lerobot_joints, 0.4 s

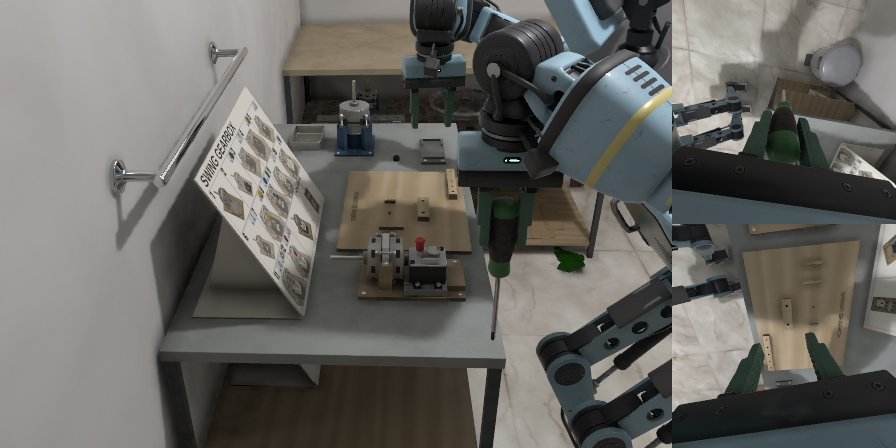R joints 142 47 -81 118 -69 104 -16, 426 -199 221, 0 -1 -100, 100 0 0, 52. L joints 161 62 -94 104 115 -114 127, 439 349 299, -1 0 -100, 99 -16 -1, 31. Torso joints 292. Base. Camera 651 1017 721, -2 -86 -51, -100 5 -3
{"right_j1.pos": 142.0, "right_j2.pos": 47.0, "right_j3.pos": -81.0, "right_j4.pos": 117.5, "right_j5.pos": -69.0, "right_j6.pos": 103.5, "right_j7.pos": -16.2, "right_grip.pos": 48, "left_j1.pos": 161.3, "left_j2.pos": 61.7, "left_j3.pos": -94.3, "left_j4.pos": 103.7, "left_j5.pos": 115.4, "left_j6.pos": -113.5, "left_j7.pos": 127.4, "left_grip.pos": 28, "t1.pos": 292.3, "forward.pos": 0.0, "left.pos": 0.0, "turn_left.pos": 0.0}

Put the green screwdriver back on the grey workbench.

{"right_j1.pos": 142.0, "right_j2.pos": 47.0, "right_j3.pos": -81.0, "right_j4.pos": 117.6, "right_j5.pos": -68.9, "right_j6.pos": 103.6, "right_j7.pos": -16.1, "right_grip.pos": 48, "left_j1.pos": 161.4, "left_j2.pos": 61.8, "left_j3.pos": -94.2, "left_j4.pos": 103.7, "left_j5.pos": 115.4, "left_j6.pos": -113.6, "left_j7.pos": 127.5, "left_grip.pos": 0, "t1.pos": 292.3, "forward.pos": 30.0, "left.pos": -7.4, "turn_left.pos": 10.5}
